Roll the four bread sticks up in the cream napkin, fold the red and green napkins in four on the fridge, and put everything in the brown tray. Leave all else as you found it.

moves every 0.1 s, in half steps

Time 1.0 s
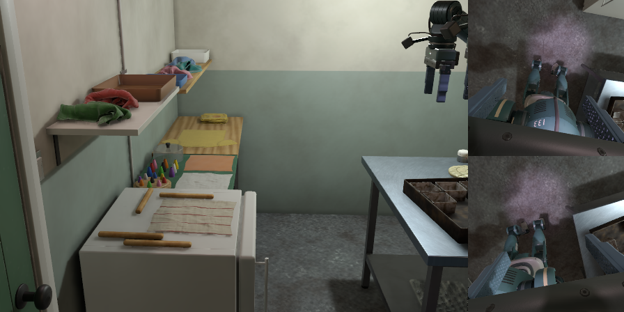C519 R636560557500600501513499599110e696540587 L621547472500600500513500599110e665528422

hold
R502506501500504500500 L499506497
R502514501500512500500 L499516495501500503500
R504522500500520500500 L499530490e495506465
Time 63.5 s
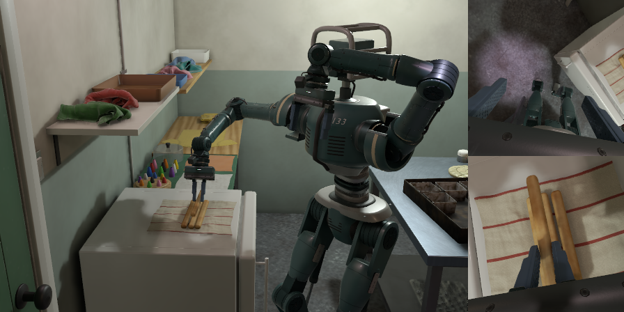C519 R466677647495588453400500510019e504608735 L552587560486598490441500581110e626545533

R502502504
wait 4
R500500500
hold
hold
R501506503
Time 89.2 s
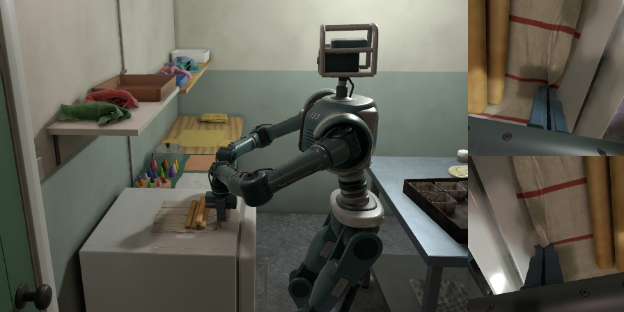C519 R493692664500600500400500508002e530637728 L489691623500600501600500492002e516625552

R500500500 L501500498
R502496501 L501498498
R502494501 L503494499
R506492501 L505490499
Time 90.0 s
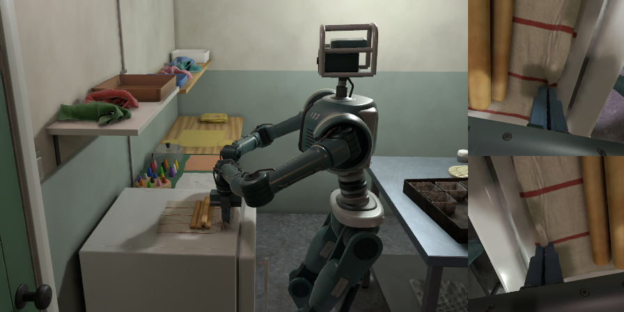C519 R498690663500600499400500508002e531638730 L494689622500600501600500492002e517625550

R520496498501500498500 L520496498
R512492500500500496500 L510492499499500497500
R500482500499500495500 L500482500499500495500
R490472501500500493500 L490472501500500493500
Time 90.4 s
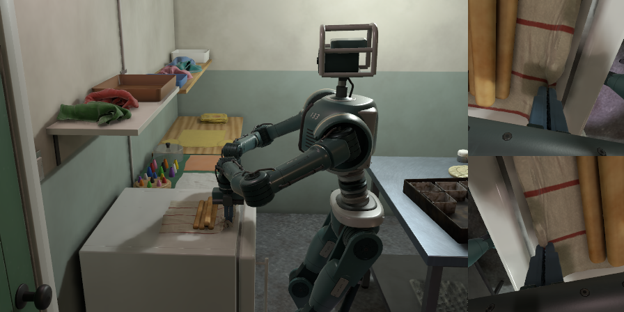C519 R499687663503600499400503508002e531637730 L496686622502600500600498492002e517624550

R487472502500500493500 L486470501501500491500
R486474501501500491500 L484474500499500490500
R482474503501500491500 L483474502498500492500
R480476502501500491500 L480476502498500492500
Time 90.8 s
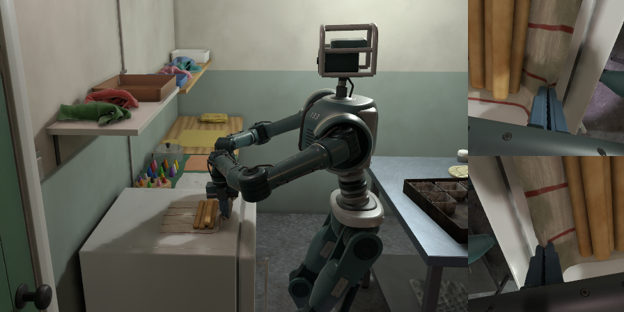C519 R496681663509600499401509508002e529634728 L492680622509600500599491492002e515622552

R477480503499500490500 L478480501499500490500
R476484502499500490500 L476484502499500490500
R476488502499500490500 L474486501499500490500e490488517
R475490504500500488500e485482482 L474490501500500488500e489488519
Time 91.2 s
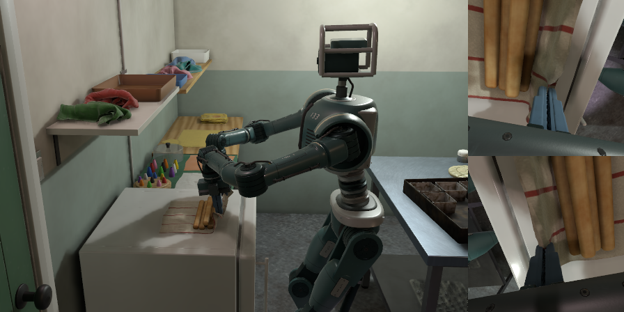C519 R491678664517599498402517508002e526632725 L487677622517599499598483492002e513620555

R473492503500500488500 L473492503500500488500
R471494502500500488500 L473494503500500488500
R473498503500500488500 L474498501497500489500
R475500504500498488500 L474500501498500487500
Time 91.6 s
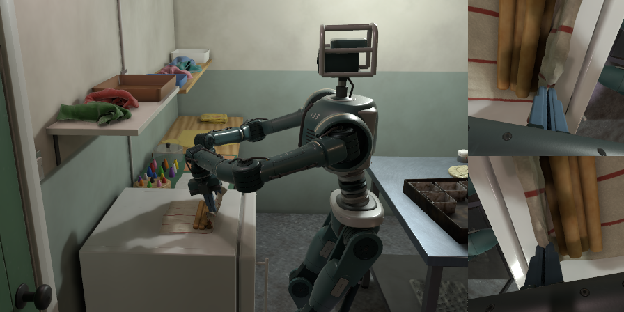C519 R485677664526597498404526508002e523629720 L481676623526597498596474492002e511618561

R476504502500500488500 L476502502498500487500
R478504501500500488500 L478504501499500490500
R483504502501500491500 L483504502500500493500
R488504500500500493500 L488504500500500493500
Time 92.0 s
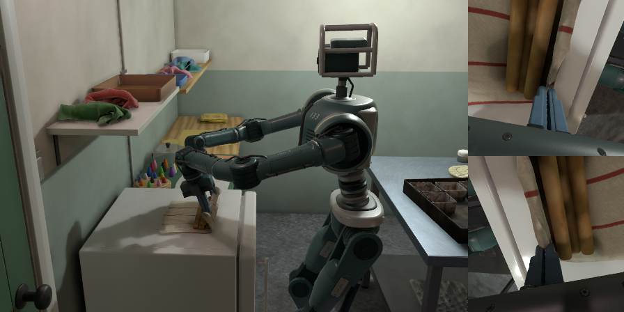C519 R480678665533594497406533508002e520627713 L477677623533594498594467492002e509619568

hold
hold
hold
R499500502
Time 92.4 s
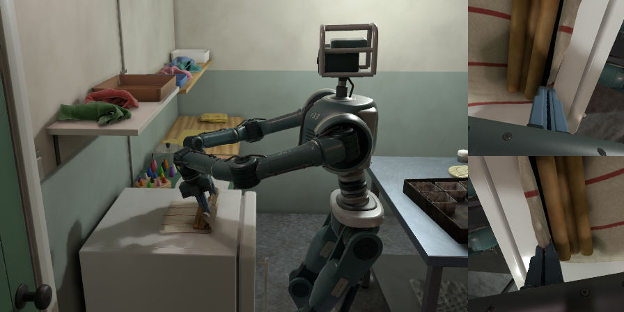C519 R480678664534594497406534507002e520627712 L477677623534594498594466492002e509619569

R499500502e498502503 Le498500499
Re498506503 L500498500
R500498500e498512503 Le499510497
Re498516503 Le499514497
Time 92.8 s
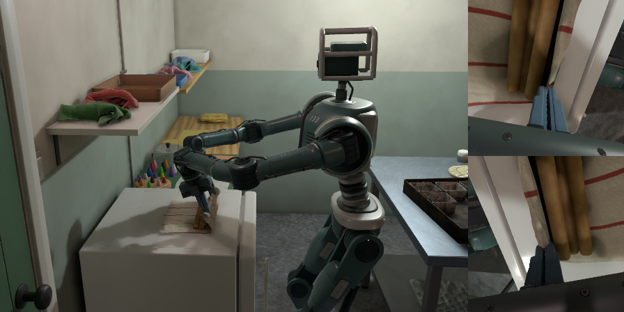C519 R480678665534594497406534507002e520628713 L477677623534594498594466492002e508620569

Re497520505 Le498518496
Re495520504 Le498520496
Re496522502 L498498499e498522499
R502500501e496520502 Le498520499
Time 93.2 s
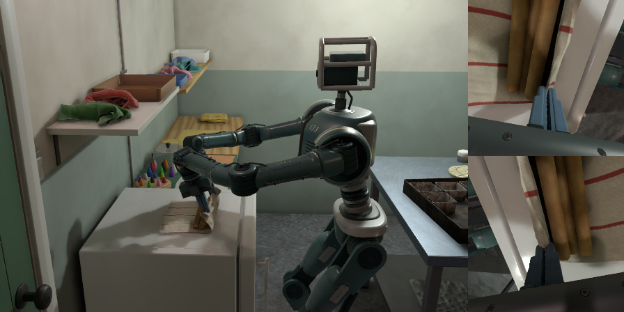C519 R480678664534594497406534507002e519632713 L477677623534594498594466493002e508624568

Re496520502 L500500500e498518499
Re497518501 Le498516499
R499500502e497512501 L500502500e498512499
Re498506499 Le500508500
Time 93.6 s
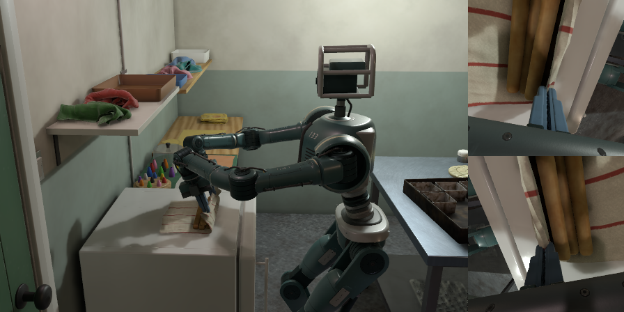C519 R480678665534594497406534507002e518636714 L477677623534594498594466492002e507628568

hold
hold
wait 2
R500502500
hold
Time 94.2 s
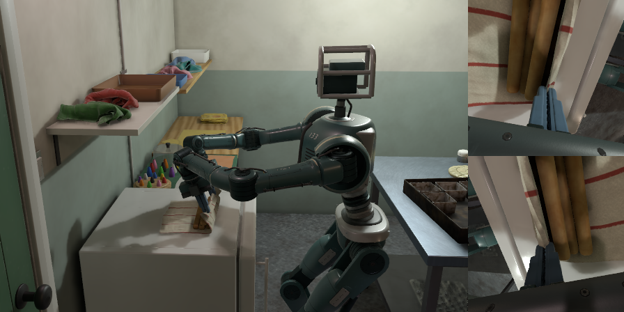C519 R480678665534594497406534507002e518636713 L477677623534594498594466492002e508628568

R497502501 L496500500499500497500
R493500500499500497500e496488495 L493500500
R487500502501500494500e494480487 L491500499500500496500
R486502501501500494500e490482478 L488502500500500493500
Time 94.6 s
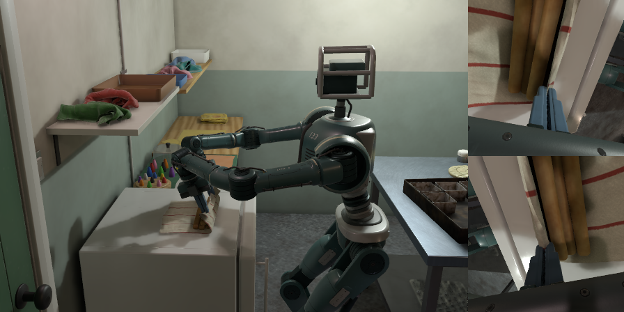C519 R478678665536593497407536508002e517634712 L475677623536593498593464493002e507628570

R486504501500498493500e493484477 L487502502500500493500
R485504503500500493500e494484478 L487504502499500495500
R485504503500500493500e493486473 L488504500499500495500
R486504501500500493500e494486471 L487504499500500493500
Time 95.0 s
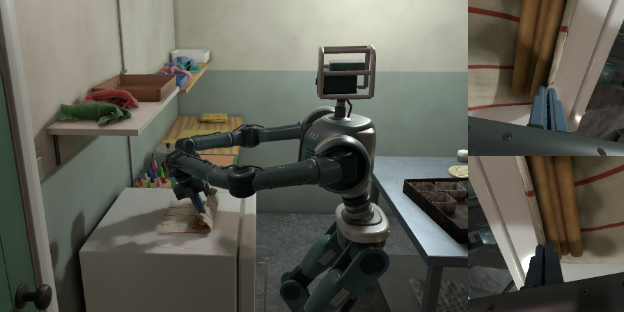C519 R475679665541591496409541507002e516631707 L473678624541591497591459493002e506628575

R486506501500500493500 L486506501500500493500
R486508501500500493500 L486508501498502492500
R487510502501500491500 L487510499498502492500
R487510502501500491500 L488510500500500493500
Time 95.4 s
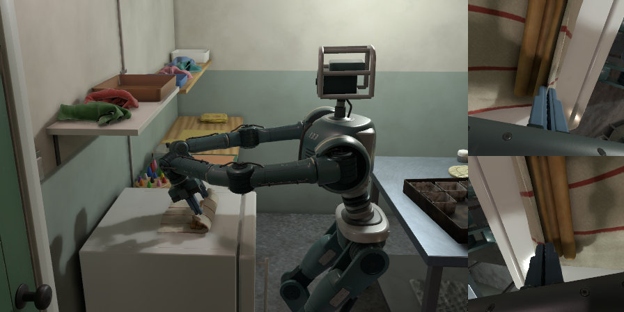C519 R472680665547588496412547507002e515629698 L470679624547588496588453493002e506628583

R490508501501500494500 L491508499500500493500
R495506501500498496500 L496506500
hold
hold
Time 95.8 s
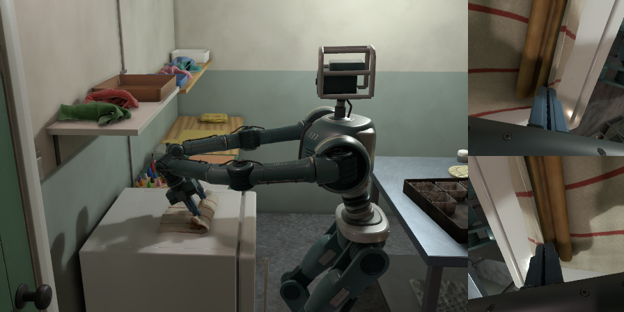C519 R471681665550586496414550506002e515628689 L469680624549587496587451493002e506628588

L498500499
hold
hold
R500500500502500501510 L498500499500500500510
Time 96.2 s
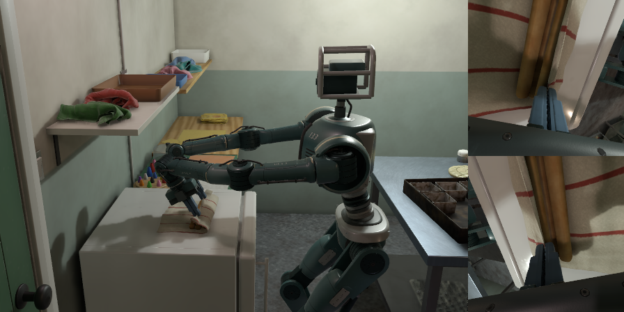C519 R471681665550587496414550506002e515628689 L468680624549587496587451493002e506628588

R502500501501500503500 L497500501499500502500
R503502499500500504500 L495500501500500504500
R502502501500500504500 L495502501501500505500
R500500500500500504500 L495502501
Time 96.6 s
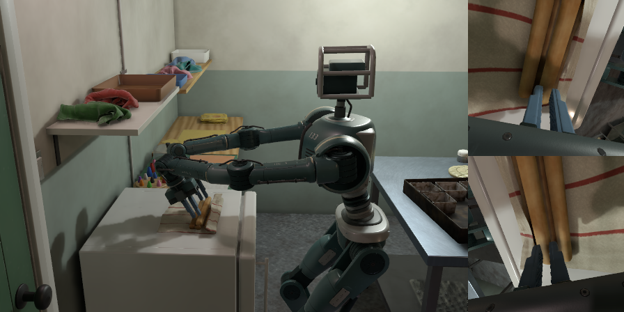C519 R471682666547588496412548506012e515629694 L467680624547588496588453493012e506628588

R497500498500502504500 L496502500500500504500
R491504499500500507500 L492504502500500507500
R488506500501500510500 L488506500501500510500
R486508501500500512500 L486508501502500513500
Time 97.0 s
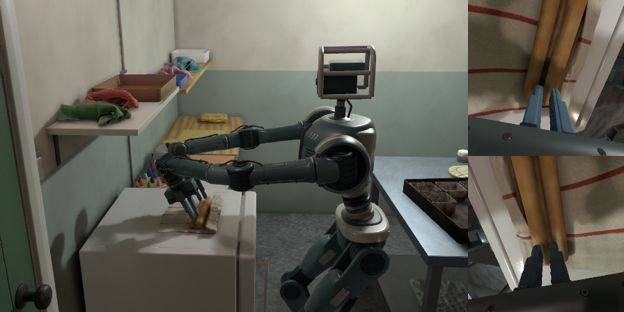C519 R470682665543590496410543507012e515629697 L466681624543590497590457492012e506628586

R483510502500500512500 L483508502502500513500
R483508502500500512500 L483508502500500512500
R484508500502500513500 L483508502500500512500
R483508502502500513500 L483508502500500512500
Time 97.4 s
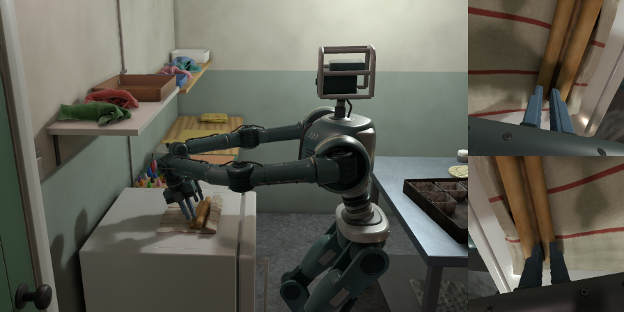C519 R466684666534594497406534507012e515630699 L462683625534594497594466492012e506628585

R483506502501500510500 L483508502501500510500
R483506502501500510500 L484508500501500510500
R484506500500500512500 L484508500503500511500
R486508501500500512500 L486508501502500513500
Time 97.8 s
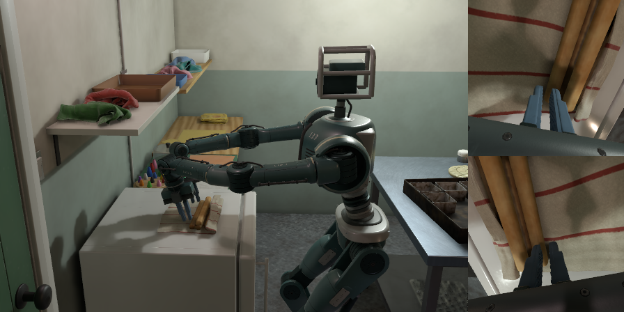C519 R462685666527596498404527507012e515630700 L458685624527596498596473492012e506628583

R486510501500500512500 L486508504500500512500
R486510501500500512500 L485508503500500512500
R486510501500500512500 L486510501500500512500
R490508501501500510500 L488508500501500510500
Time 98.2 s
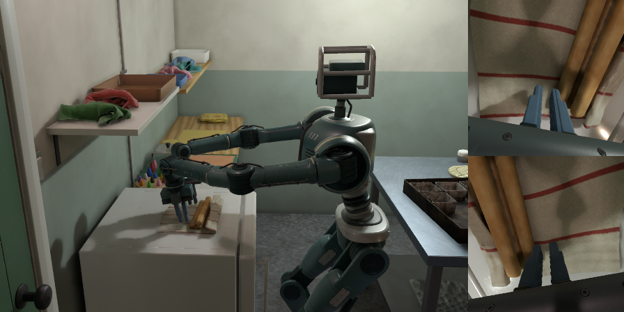C519 R459688666518598498402518507012e515631702 L455687625518598499598482492012e506629581

R493506500 L493506500
L496502500501498503500
hold
L500500500500500500500
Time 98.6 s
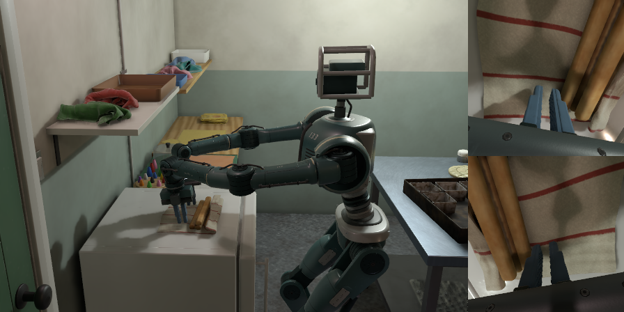C519 R458688666516599499402516507012e515631702 L454687625515599499599485493012e506629580

hold
hold
R499488502500502504500 L500488500501498503500
R499474502500506507503 L499476497500496504503e498480483
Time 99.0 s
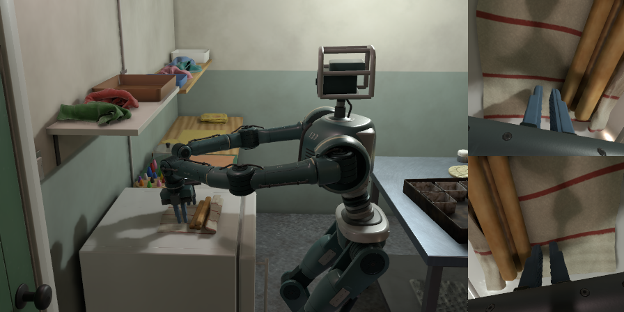C519 R458688666515599498401515508012e515631704 L454687625515599500599485493012e506629580

R498462503502508508500 L498462496499494509500
R500456504502508508504 L498456496500492512500
R500456504501508510500e503476530 L498458496500490512500
R501464505501512510500e503476530 L498466496501488510504
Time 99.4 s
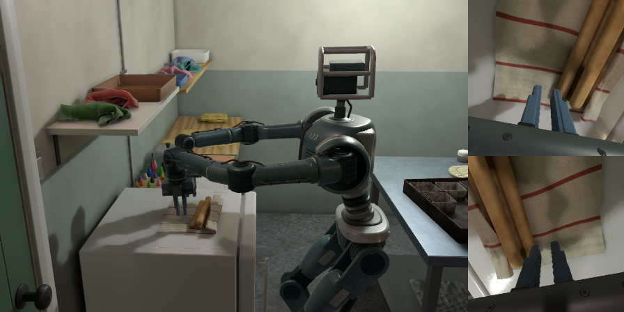C519 R458679667508600499401508514016e516627709 L454678624508600500600492498015e506624574

R505472507501520510500e508488535 L501472494501480510500
R508476507498526511504e508496537 L507478492502472508500
R516476509498532511500 L514478492502468508500
R523478509499532509500 L520480489504468509503
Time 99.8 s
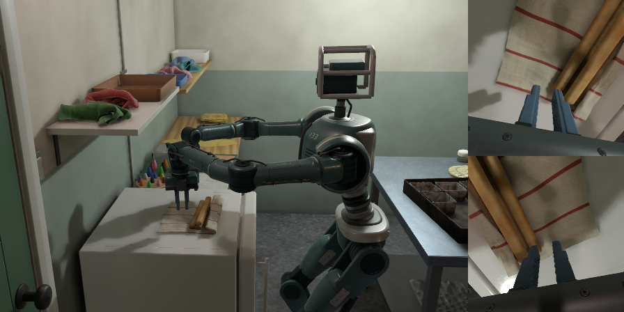C519 R460673669499600498405500532020e517625717 L455673623500600502599499517019e507621567

R527482509498532508500 L526482487504470509500
R531482511498532508504 L531484486502470508500
R535484511499532509500 L535486488502468508500
R536486510498532511500 L536486486502468508504
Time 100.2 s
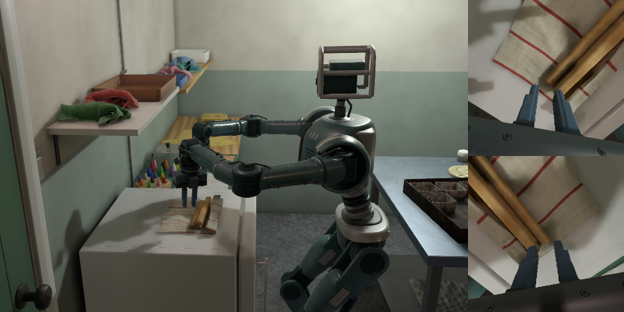C519 R467669671492600499416494554024e520625726 L462669620492600503592506539022e510621557

R535488507497532510500 L536490486502468508500
R535490507498532508503 L535492488504468509500
R533494503498532508500 L536494491504468509500
R531498499497530510500e509498517 L532496493504468509503
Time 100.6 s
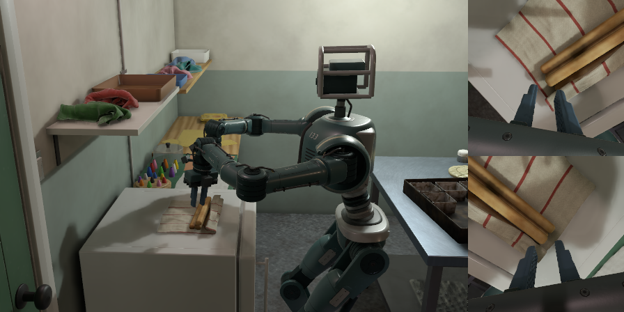C519 R474667672484599500431489572027e523626733 L469667617484599503579511560026e513621549

R529500498495530509500e511500520 L530500497505468507500
R528502496492530509500e510504518 L528504496508470507500
R528504496492530509500 L528504496509470508500
R528506496492530509503 L527504497511470509500
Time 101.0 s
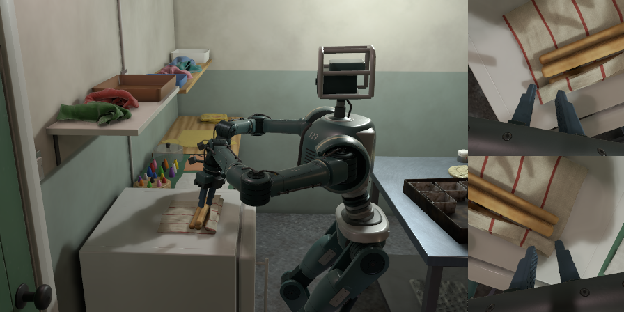C519 R480667671477597500450488586027e526627737 L476667617477597504562512577029e516622545

R528508496489532510500 L529508498511470509500
R526510495489530510500 L529510498511470509503
R527512497489530510500 L529512498511470509500
R528514496489530510500 L528512500511470509500
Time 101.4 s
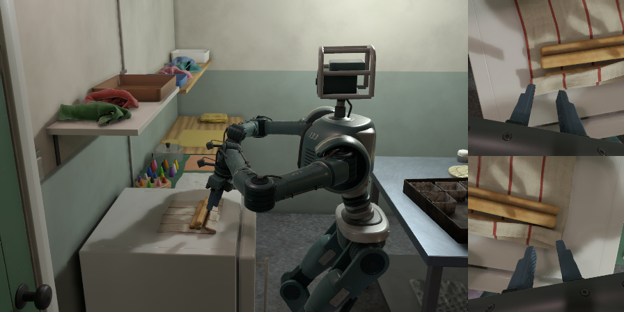C519 R486670670469595499472492596030e528630740 L482669616469595506543508590032e518624540

R528516496490530508500 L526514499509470508500
R528520496492532509500 L528518500509470508500e505510496
R528522496492532509503 L528522500509470508500e504512498
R526522495492528509500 L528520500511470509500e505514496
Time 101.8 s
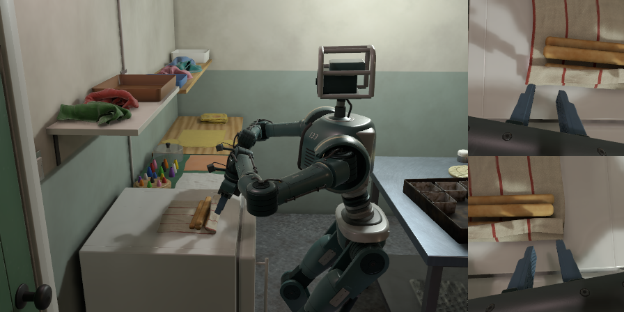C519 R492673669462592501495496600031e529634740 L488673616462592505521503598032e520627539

R521518496493522508500 L522516501508476507500
R515514497494516506500 L515514502504484505500
R507508500496508502500 L508508502503492502500
hold
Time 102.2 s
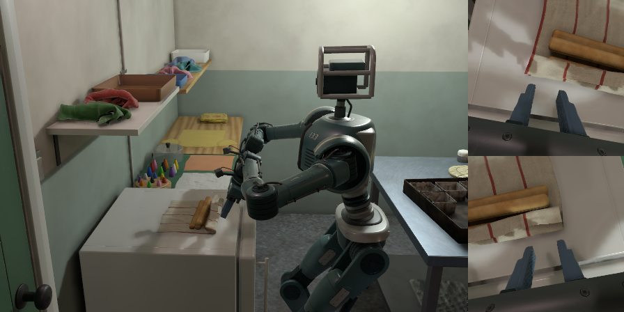C519 R496677669458591503508501600033e530638740 L491676617458590504508499600032e520630539

R500500500
hold
R497500501 L496500500
R481504501500500507500 L483508502500500507500
R465508500503500515500 L467516504501500514500
